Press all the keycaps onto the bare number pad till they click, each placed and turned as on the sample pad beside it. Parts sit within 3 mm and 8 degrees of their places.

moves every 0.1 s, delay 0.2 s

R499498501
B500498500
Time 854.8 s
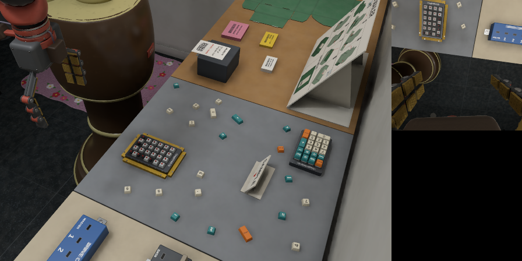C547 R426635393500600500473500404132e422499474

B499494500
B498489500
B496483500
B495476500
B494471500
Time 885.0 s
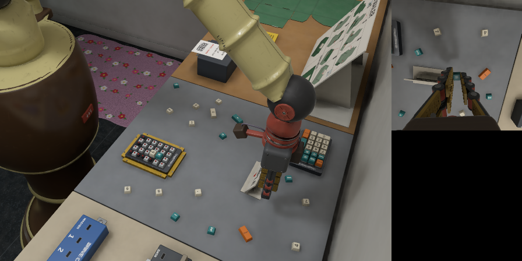C547 R539673366501600499468499405014e463540404

R442499531501504501500
R442499531501504502500
R442500531500503502500
R443503531500503501500
R445506530501503501500
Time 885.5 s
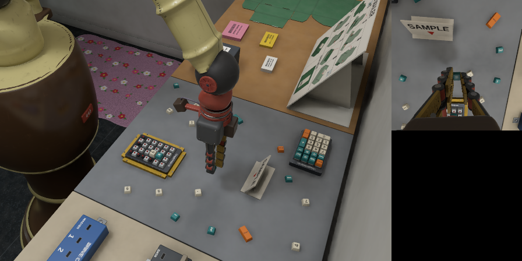C547 R505673384501600500461500408014e446519414

R453509524501503501500
R465512518500503501500
R481512510
R493510503
R498505500
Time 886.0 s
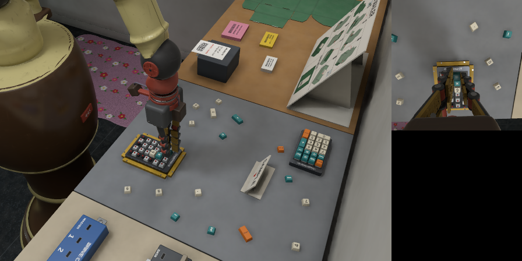C547 R481678398500600499456499410014e439516418

hold
hold
hold
R499502500
R500504499
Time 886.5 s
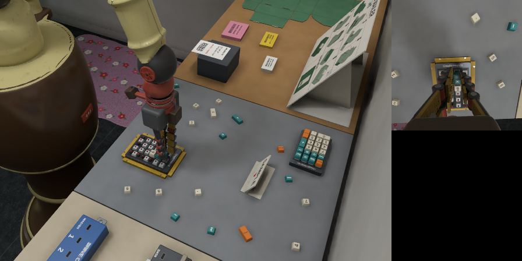C547 R481680398500600499456499410014e440517417

R500505499
R500504500
R499504500
R498504500
R498504500
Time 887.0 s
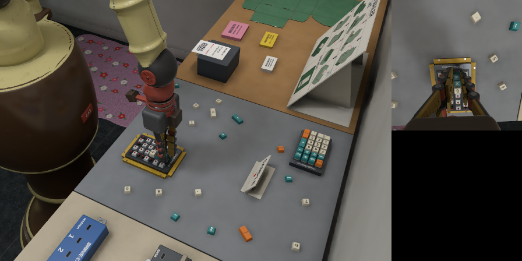C547 R481683398500600499456499410014e442519416

R498504501
R498505501
hold
R497505501501501500500
R498504501501500500512
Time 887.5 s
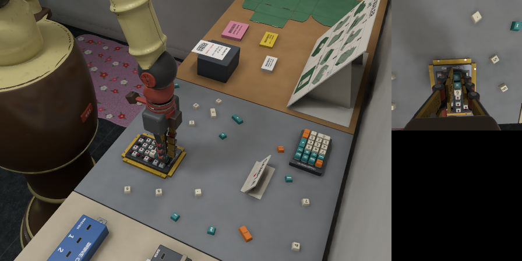C547 R481684397500600499456499410014e443520416

R498500501500500500500
R498496501
hold
R499496500
hold
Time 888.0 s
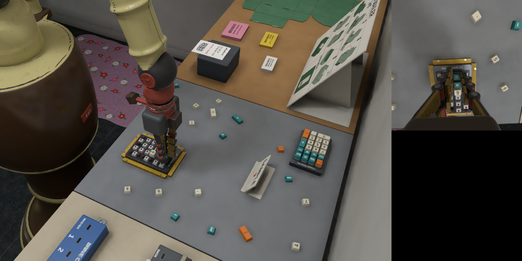C547 R481684397500600500456500410022e442519416

R499498500
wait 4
R499499499
hold
hold
hold
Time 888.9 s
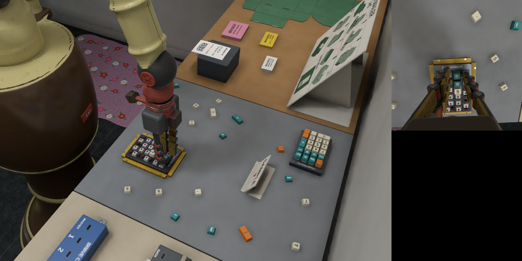C547 R481684397500600500456500410027e442519416

R499491503
R500483509500499500500
R501479526500494500500
R501480545500489500500
R501484560500486500500
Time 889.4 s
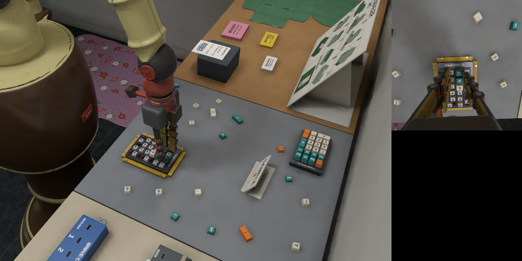C547 R481678403500600500459500409027e439515421

R501489568500485500500
R502494570501484500500
R502497570502484500500
R502500570502484500500
R502503569501483500500
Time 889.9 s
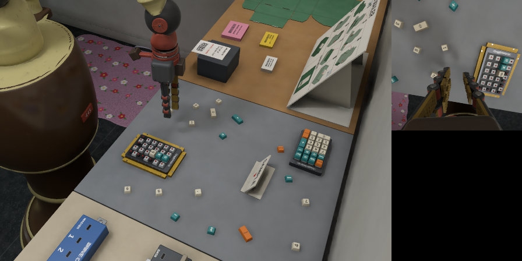C547 R483673438500600498486498401027e438510442

R501507569502483500500
R501512567502484500500
R501517554502486500500
R500520538502488500500
R499518519502493500500
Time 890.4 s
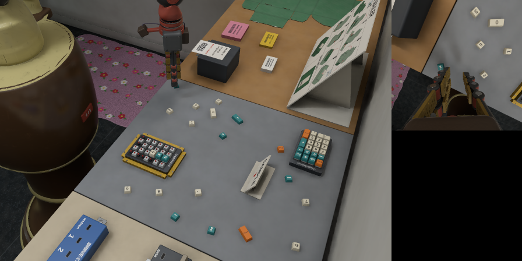C547 R484679474500600498516498401027e442515464

R499513506
R499507500
hold
hold
hold
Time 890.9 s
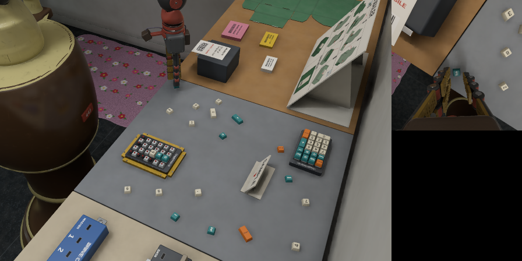C547 R484686479500600499522499402027e446520468

R500502500500499500500
R501505500500498500500
R500506500
R499505499
R499503499
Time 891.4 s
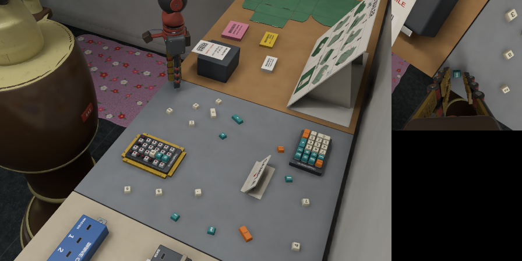C547 R485688480500600499523499403027e448522468

R499501499
hold
R498499500500500499483
hold
Re508500501
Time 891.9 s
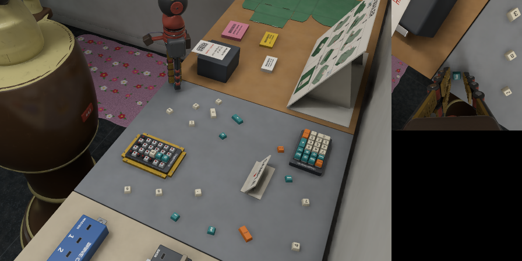C547 R485689479500600499523499403027e448523468

hold
hold
hold
R499498499
hold
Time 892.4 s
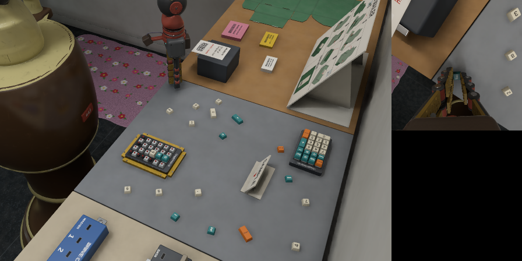C547 R485689480500600499523499403014e449522469

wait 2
R499492499
R499484496501503500500
R499475484500516500500
R498471470500529500500
R498473457500538500500
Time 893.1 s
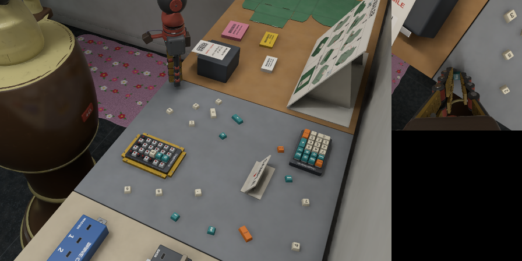C547 R485685478500600500518500402014e446518465

R499480448500543501500
R499486444499545501500
R498491443499546501500
R497495442498546500500
R498498442498546500500
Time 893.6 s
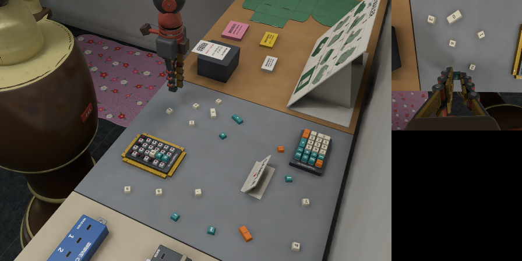C547 R484674452500600501446501416014e440510448

R498500442498546500500
R498501442499546500500
R498503442499546500500
R498506443498545501500
R498509452498541501500
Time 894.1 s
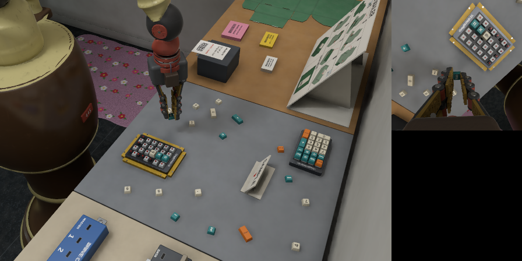C547 R483674421500600501401500487014e439511429

R498510465499534500500
R498510481499520500500
R499509493
R499506500
hold
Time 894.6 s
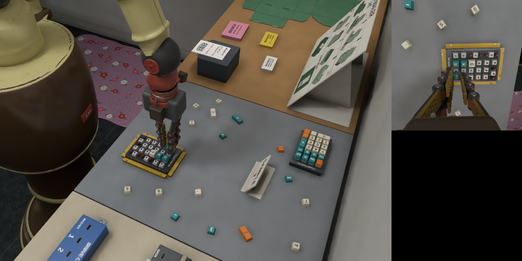C547 R483679402499600501410499544014e442516419

hold
hold
R500501499
R500504499
R500505499
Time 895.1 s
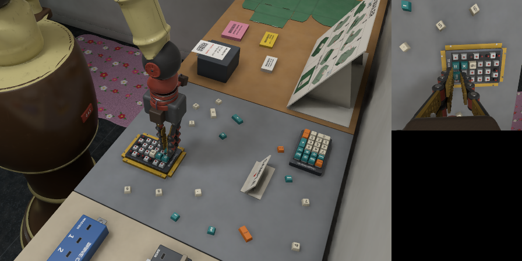C547 R483681402500600500410499544014e442517419

R499504500
R499503500
R499504500
R499504500
R499506500
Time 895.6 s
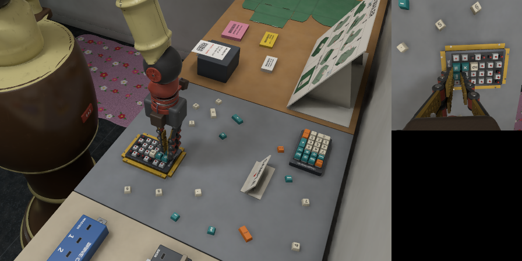C547 R483684402499600500410499544014e444519418

R499507500
hold
R499506500500501500500
R499506500500501500513
R499502500
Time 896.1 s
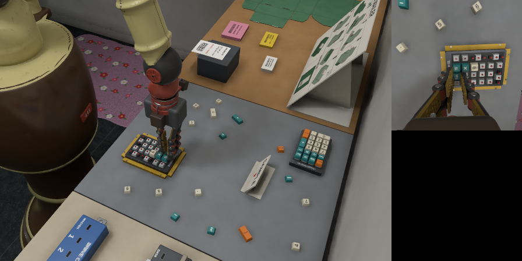C547 R483684402499600500410499544014e445520418

R499498500
hold
R499497500
hold
hold
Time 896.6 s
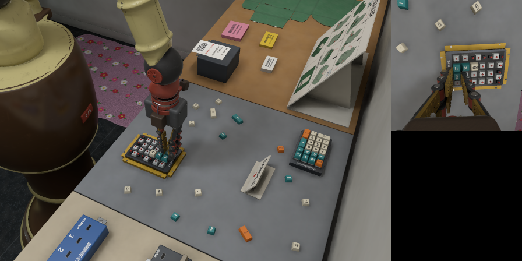C547 R483684402499600500410499544019e444520418

hold
R500499500
hold
hold
hold
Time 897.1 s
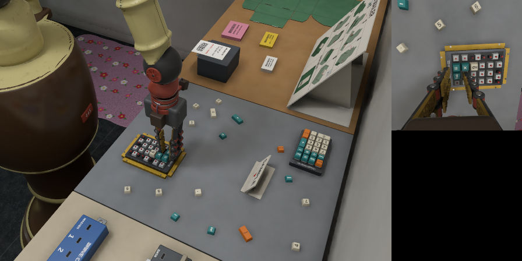C547 R483684402499600500410499544027e444519418

R499491498
R502483494
R510478479500498499500
R518480464500496500500
R525484451500496500500
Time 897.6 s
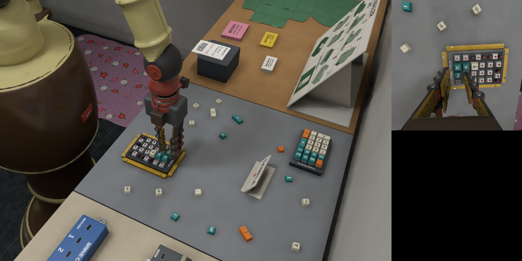C547 R484679400500600500410500544027e441516418

R528491444500496500500
R529496441500495500500
R529500442499495500500
R529506443499495500500
R527512446499495500500
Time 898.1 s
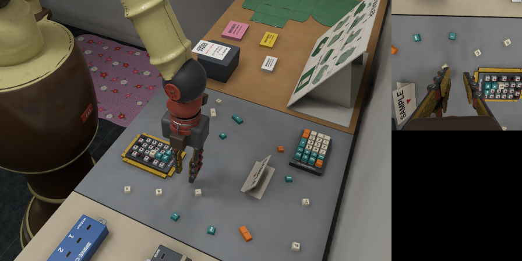C547 R499674371499600501407499536027e445523403

R521518458499495499500
R514521472499496499500
R507518487
R502512497
R499505502
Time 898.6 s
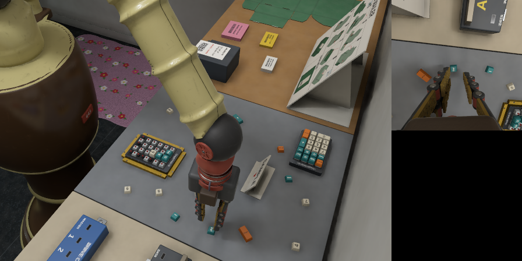C547 R510682348499600502404498529027e452537392

hold
hold
hold
hold
hold
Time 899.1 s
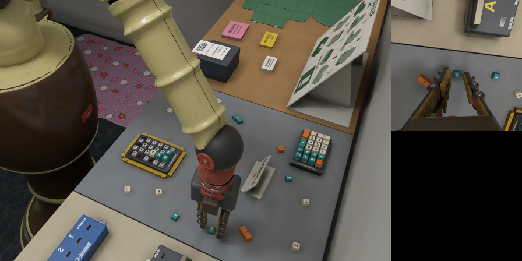C547 R510685347500600500404499528027e453540391

R500498502
R500498503
hold
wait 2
R499501501
R499504501
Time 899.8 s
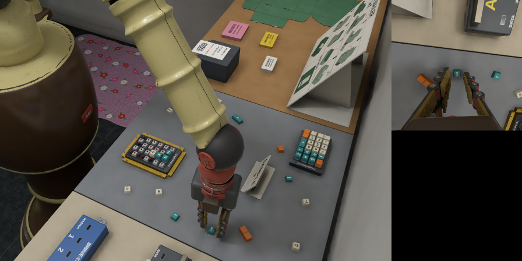C547 R511686348500600500404499528027e453540391

R499505501
R499504501
R499502501
R499501501
hold
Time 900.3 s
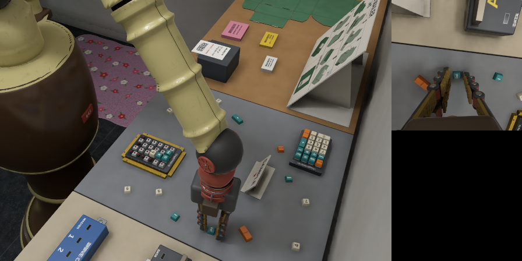C547 R510688348499600501404499528027e453542390

hold
R500498501499500500483
hold
hold
hold
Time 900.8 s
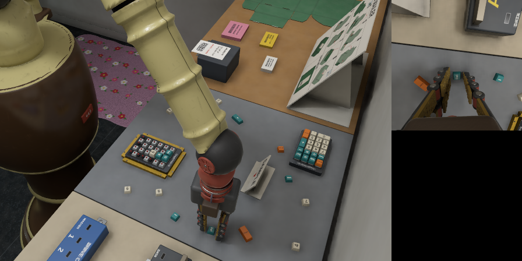C547 R511689348499600500404499528027e454542390

hold
hold
hold
hold
hold
